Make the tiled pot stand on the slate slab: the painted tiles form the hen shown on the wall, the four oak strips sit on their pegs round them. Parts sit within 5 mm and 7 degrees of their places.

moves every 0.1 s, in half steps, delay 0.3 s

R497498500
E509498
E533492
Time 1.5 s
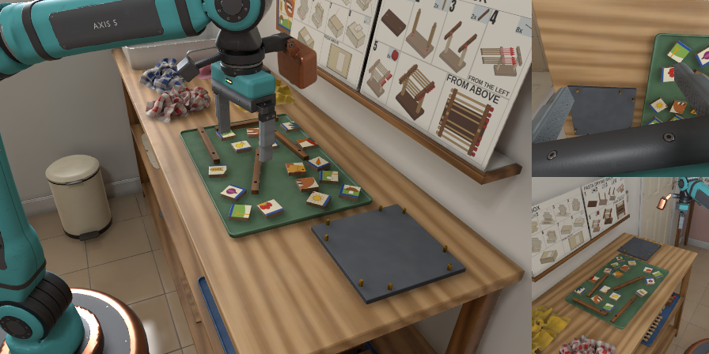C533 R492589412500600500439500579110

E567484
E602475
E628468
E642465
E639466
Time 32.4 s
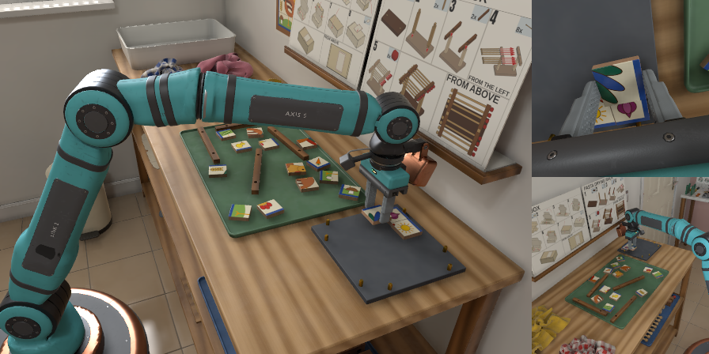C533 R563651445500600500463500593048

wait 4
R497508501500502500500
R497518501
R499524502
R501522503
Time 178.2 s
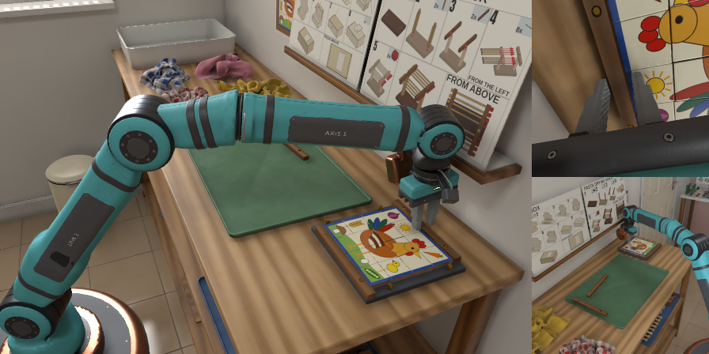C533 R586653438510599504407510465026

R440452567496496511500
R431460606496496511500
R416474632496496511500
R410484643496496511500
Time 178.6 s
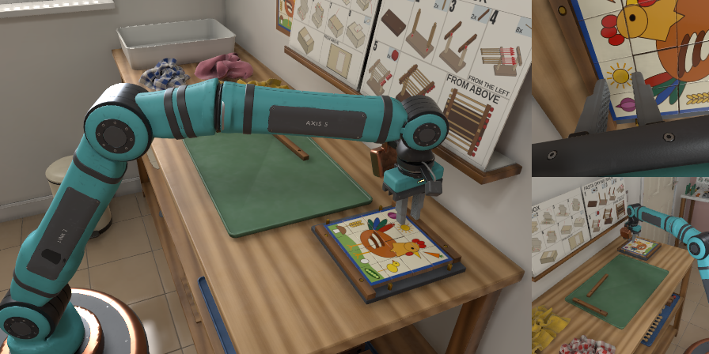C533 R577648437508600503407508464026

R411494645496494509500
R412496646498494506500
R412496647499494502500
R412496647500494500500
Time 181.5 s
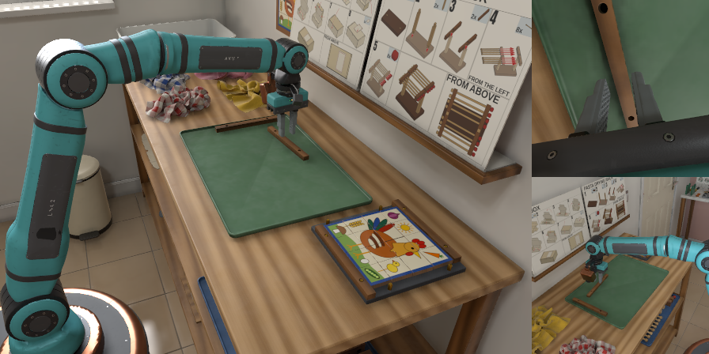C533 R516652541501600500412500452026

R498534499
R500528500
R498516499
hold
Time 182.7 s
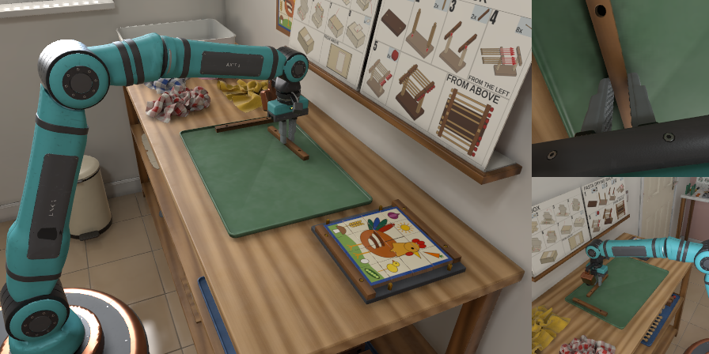C533 R516658541500600500412500452018

R505430482500508500500
R512428461500520500500
R529442420500542500500
R543458383500562500500
R555476354500578500500
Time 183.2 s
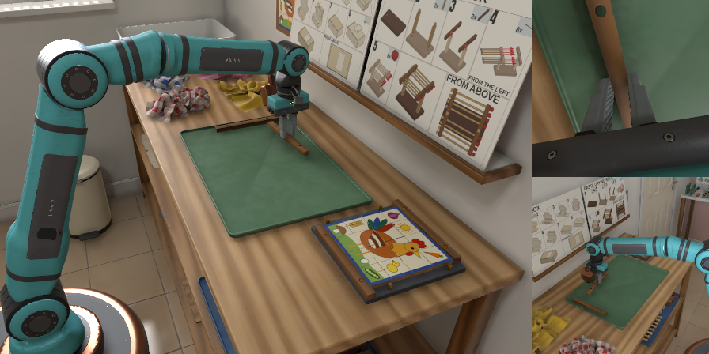C533 R517652540500600500412500453018

R559486342500584500500
R561494339500586500500
R561498339500586500500
R562498338500586500500
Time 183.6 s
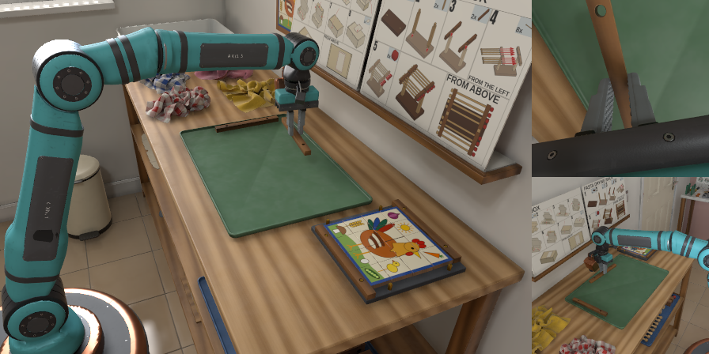C533 R523644525500600500402500479018

R561498339498586498500
R560498339498586499500
R560498340497586499500
R560498339499586498500
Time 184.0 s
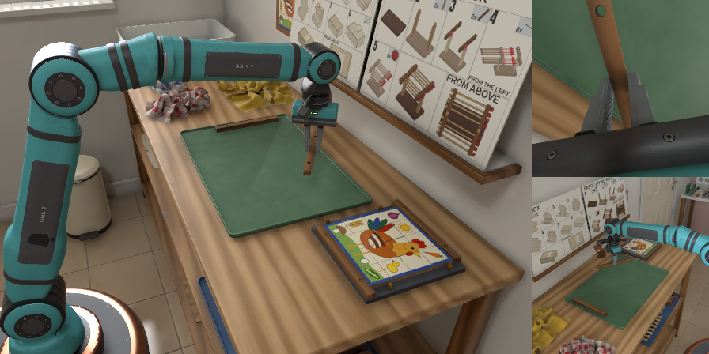C533 R533644500500600501403499526018

R559500342499584498500
R552508358499576499500
R544518382498564499500
R532530415498546499500
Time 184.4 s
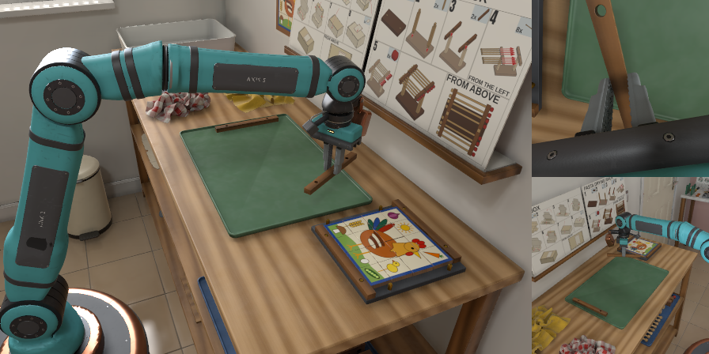C533 R543644475500600500426500567018

R521534443498532499500
R510526469
hold
R500502496500502500500
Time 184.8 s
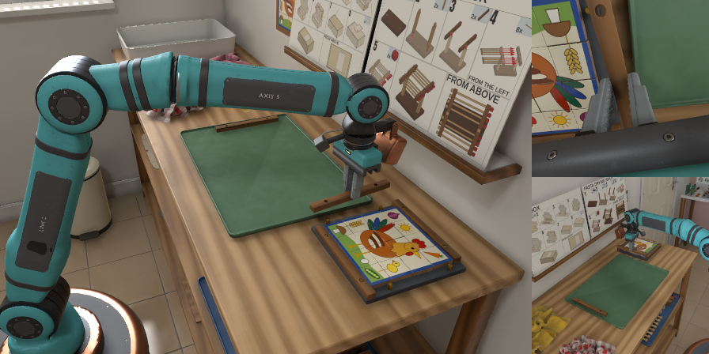C533 R550646454500600500457500590018

hold
hold
hold
R497502501
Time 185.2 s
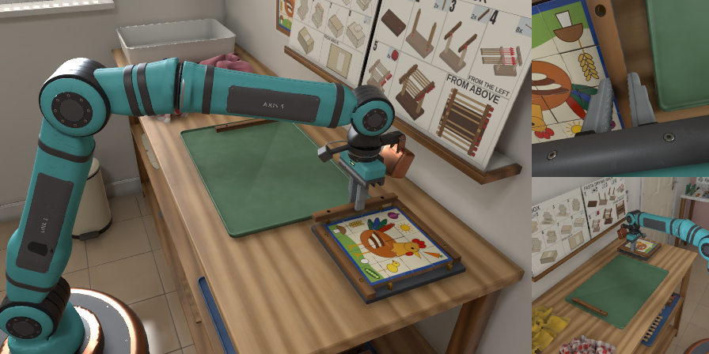C533 R552650450500600500464500593018

R496506500
R496510499
R496508499
hold
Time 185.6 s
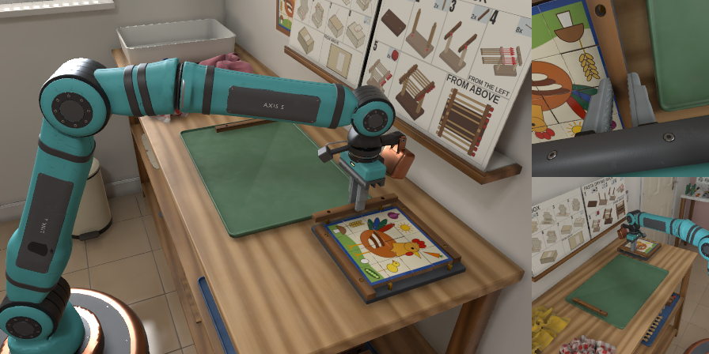C533 R552650450500600500464500593018

hold
R497498501
hold
hold
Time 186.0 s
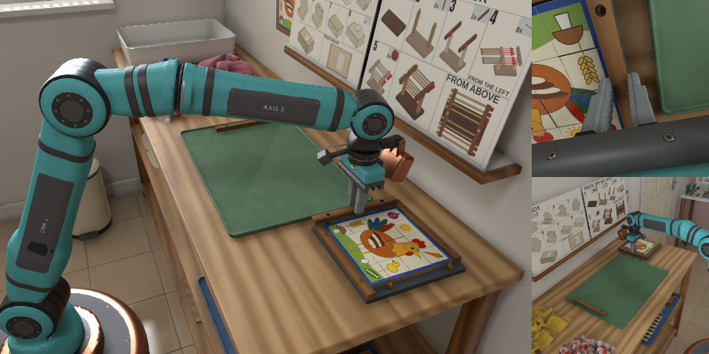C533 R552652450500600500464500593018

hold
hold
R497496501
hold
hold
R497496503
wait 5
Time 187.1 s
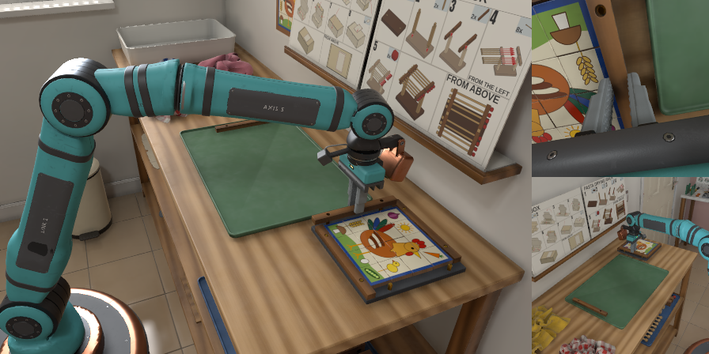C533 R552652451500600500464500593018

R496498500
R496502500
R497506501
R498512499
R498516499
R498520499
R497518501
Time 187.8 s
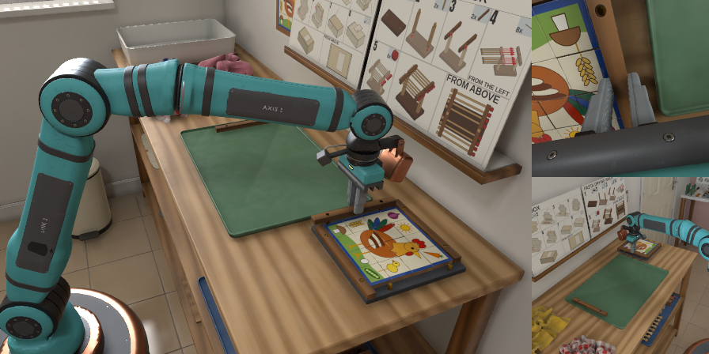C533 R552652451500600500464500593018

R497510501
hold
hold
R497498501
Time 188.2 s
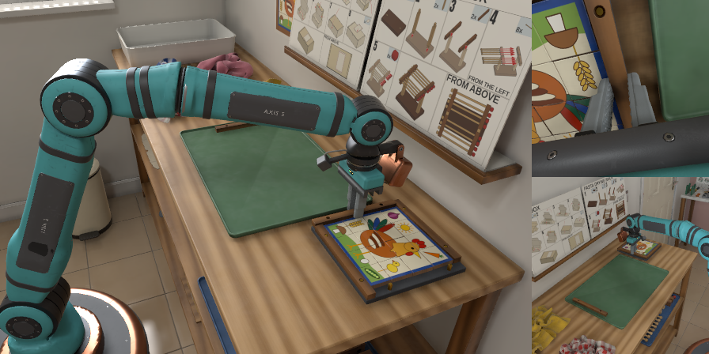C533 R552656450500600500464500593018

R497496501500500500508
hold
hold
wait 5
R497480501
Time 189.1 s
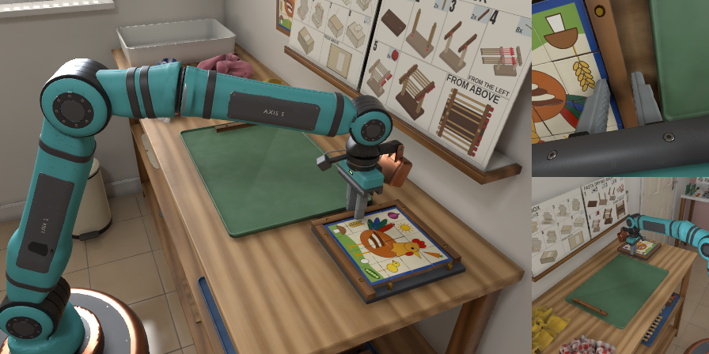C533 R552656451500600500464500593026

R495462502
R487442516
R477434536
R457444576
R437458611
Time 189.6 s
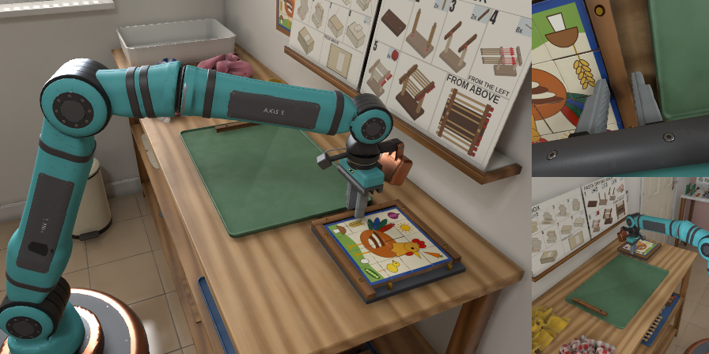C533 R552654451500600500464500593026

R423476637
R416488648
R415494651500498500500
R415498651
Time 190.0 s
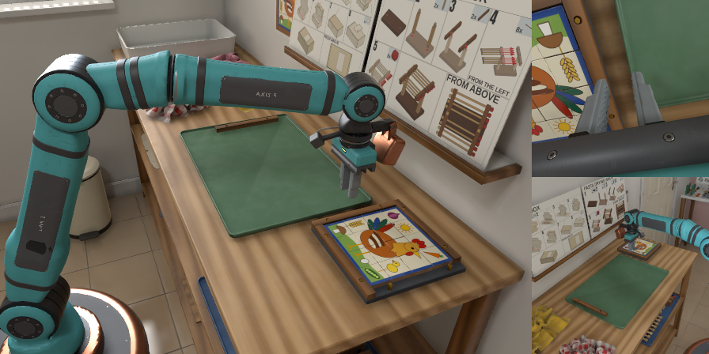C533 R547645460500600500464500593026

R415496651
R414498651
R414498651
R414498651502498501500
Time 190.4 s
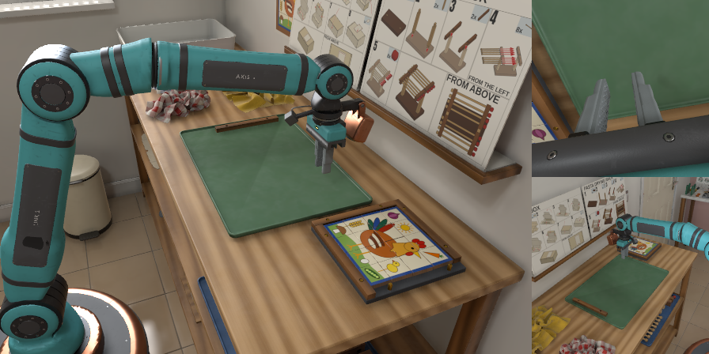C533 R534644483500600499463501593026

R414498651
R415496651
R416498652
R416498651
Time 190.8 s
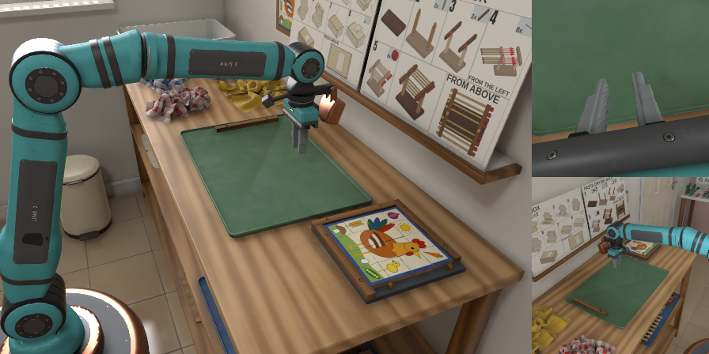C533 R521644507500600499463501593026

R416498651
R414498651
R414500651502498501500
R417506648
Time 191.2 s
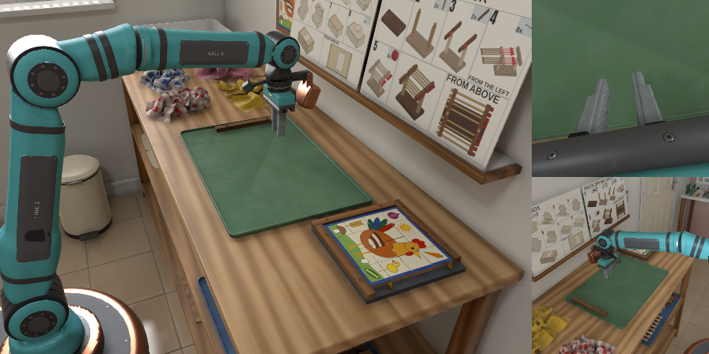C533 R508644531500600499462501592026

R426516632
R438528611
R455536581
R468538554
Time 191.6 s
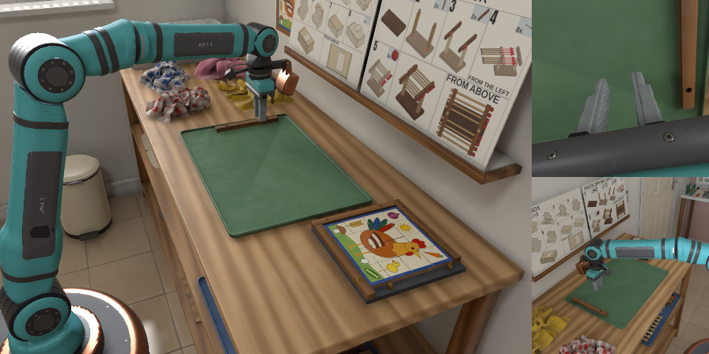C533 R494644555500600499461501592026

R484528528
hold
R497504503
hold
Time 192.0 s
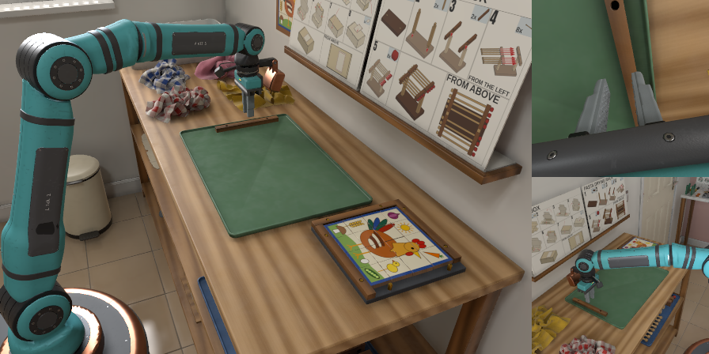C533 R486649571500600499461501592026

hold
hold
hold
R502498496
R502498494
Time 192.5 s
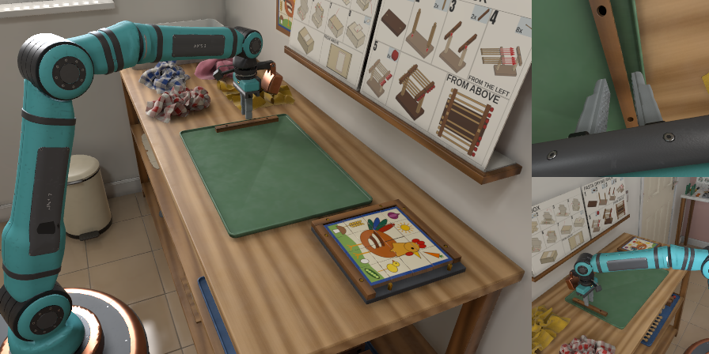C533 R485652573500600500461500592026

hold
hold
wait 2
R498514499
R499528497
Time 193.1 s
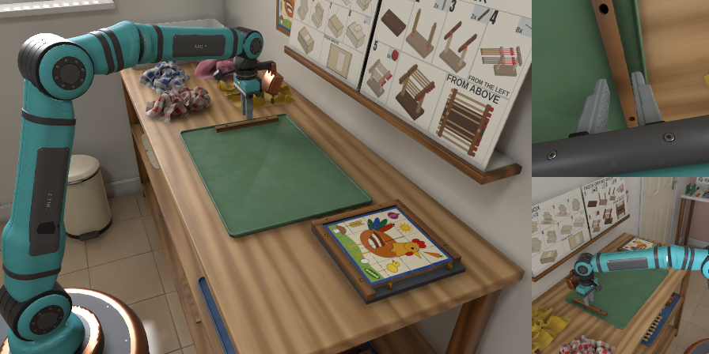C533 R485652572500600500461500592026

R499534497
R499526497
R499514497
hold
hold
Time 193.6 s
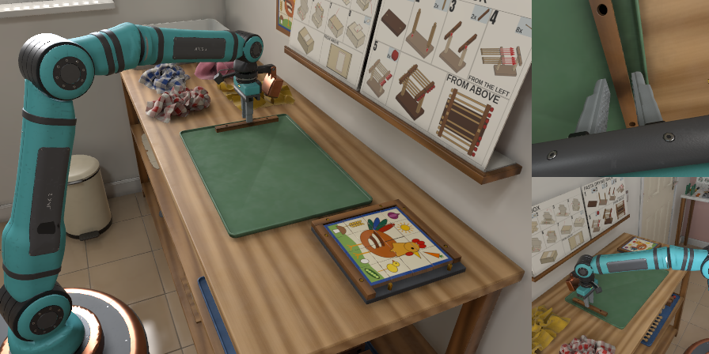C533 R486655572500600500461500592026

R500500500500500500490
hold
hold
R499498497
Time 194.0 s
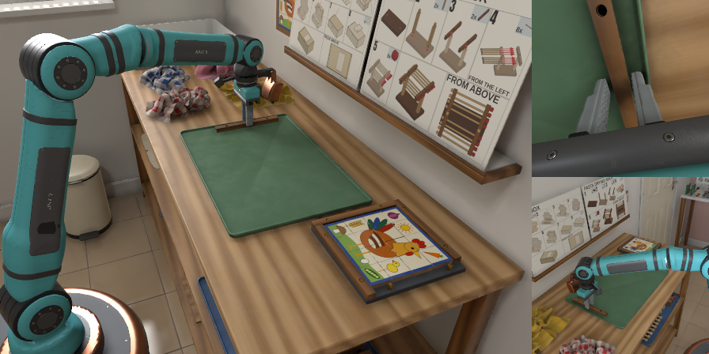C533 R485657572500600500461500592026

R499494497
R499472497
R500448496
R508430482
R520426458
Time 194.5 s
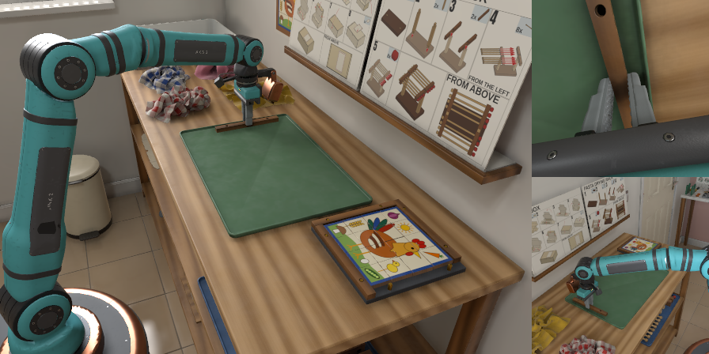C533 R486657572500600500461500592018

R541442418
R562458379
R577476350500502500500
R584486338
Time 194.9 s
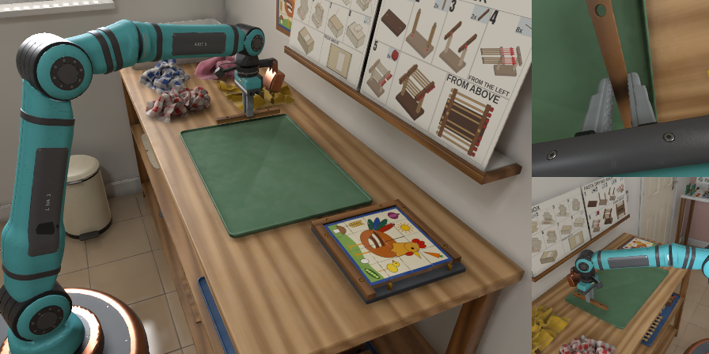C533 R487648569500600500461500592018

R585494334
R586496334
R586498334
R586498334
